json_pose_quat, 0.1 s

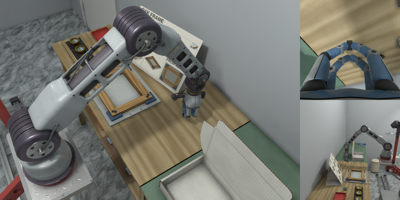R 832 -11 891, 0 0 -100, 39 92 0, 3, tips 19 -10 147, 18 9 147, -18 5 145, -18 -6 146. Base. Camera 276 -562 1884, 34 55 -76, 85 -52 1
{"arm": {"position": [0.832, -0.011, 0.891], "rotation": [0.000, -0.200, -0.980, 0.000], "gripper": 0.003, "thumb": [0.019, -0.010, 0.147], "index": [0.018, 0.009, 0.147], "middle": [-0.018, 0.005, 0.145], "ring": [-0.018, -0.006, 0.146]}, "base": [0.000, 0.000, 0.000]}

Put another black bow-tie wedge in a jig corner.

{"arm": {"position": [0.822, 0.052, 0.891], "rotation": [0.000, -0.226, -0.974, 0.000], "gripper": 0.000, "thumb": [0.019, 0.002, 0.141], "index": [0.018, -0.010, 0.138], "middle": [-0.018, -0.009, 0.138], "ring": [-0.018, 0.008, 0.138]}}
